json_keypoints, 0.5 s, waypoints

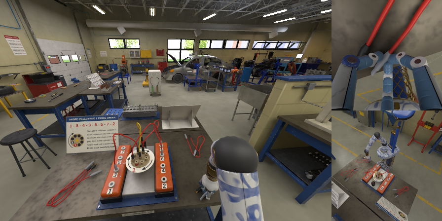R 434 27 17, -7 2 -100, -60 -80 3, 6, tips 0 -15 145, 8 6 142, -5 6 141. Base. Camera 29 174 751, 86 22 -46, 25 -97 0
{"arm": {"points": [442.1, 25.0, 136.8, 441.4, 37.6, 16.8, 425.9, 17.2, 17.4], "thumb": [0.0, -15.2, 144.8], "index": [7.6, 6.0, 142.1], "middle": [-4.7, 5.9, 141.3]}, "base": [0.0, 0.0, 0.000]}

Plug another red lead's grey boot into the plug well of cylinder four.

{"arm": {"points": [433.9, -7.3, 238.6, 452.5, 28.4, 124.8, 440.5, 7.2, 119.0], "thumb": [0.0, 8.9, 129.8], "index": [-5.5, -11.0, 130.2], "middle": [1.3, -11.1, 133.4]}}
